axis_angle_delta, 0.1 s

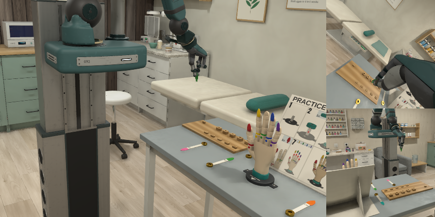R 32 503 308, 0 5 -100, -3 100 5, 0, tips 16 37 125, 17 51 125, 6 44 68. Base. Camera 1106 -365 587, -80 52 -31, 53 84 5

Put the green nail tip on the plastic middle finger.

position: 0.0 0.0 0.0; gripper: 0.0; thumb: 0.1 0.5 -0.1; index: 0.0 0.0 -0.1; middle: 0.0 0.0 0.0
base: 1.1 0.0 0.0
